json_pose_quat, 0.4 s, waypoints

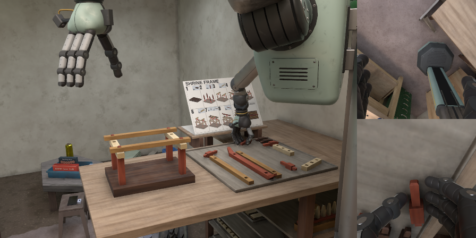R 406 -719 28, -4 -14 -99, 95 -30 1, 24, tips 0 -22 145, 23 20 147, 0 20 146, -23 20 147. L 429 315 486, 0 0 -100, 0 -100 0, 126, tips 0 76 145, 23 -74 147, 0 -74 147, -23 -74 147. Base. Camera -62 863 559, 46 -86 -24, -89 -46 -3
{"right": {"position": [0.406, -0.719, 0.028], "rotation": [0.044, 0.804, 0.591, -0.056], "gripper": 0.024, "thumb": [0.000, -0.022, 0.145], "index": [0.023, 0.020, 0.147], "middle": [0.000, 0.020, 0.146], "ring": [-0.023, 0.020, 0.147]}, "left": {"position": [0.429, 0.315, 0.486], "rotation": [0.000, -1.000, 0.000, 0.001], "gripper": 0.126, "thumb": [0.000, 0.076, 0.145], "index": [0.023, -0.074, 0.147], "middle": [0.000, -0.074, 0.147], "ring": [-0.023, -0.074, 0.147]}, "base": [0.000, 0.000, 0.000]}

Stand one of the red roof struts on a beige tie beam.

{"right": {"position": [0.406, -0.718, 0.027], "gripper": 0.015, "thumb": [0.000, -0.017, 0.145], "index": [0.023, 0.016, 0.147], "middle": [0.000, 0.016, 0.146], "ring": [-0.023, 0.015, 0.147]}}
